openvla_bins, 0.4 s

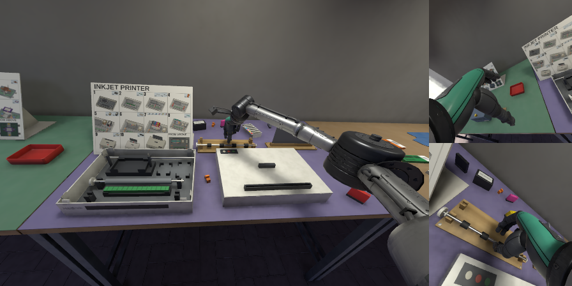R 64 -22 714, -6 83 55, -7 -55 83, 24, tips 15 27 124, 23 66 125, 6 67 125, -10 40 66, -22 39 59. L -523 -86 189, -17 60 78, 30 79 -54, 96, tips 15 12 123, 21 -106 124, 4 -106 125, -13 -107 122, -28 -104 102. Base. Camera 439, 6 -83 -56

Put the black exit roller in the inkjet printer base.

128 133 131 129 127 128 64 128 128 128 128 128 128 128 128 128 128 128 128 128 128 128 128 128 128 128 128 128 255 128 128 128 128 128 128 128 128 128 128 128 128 128 128 128 128 128 128
